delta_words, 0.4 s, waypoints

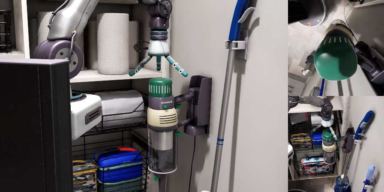R 50 167 1110, 1 100 1, 89 -1 45, 119, tips 0 -101 100, 86 50 102, -87 50 100. Camera 658, 0 20 98, 100 -1 0

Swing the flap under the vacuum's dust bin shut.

R left 92 up 17 away 33 tipnear 6 ccw 8 tipleft 5t500499499i502501497m499501498
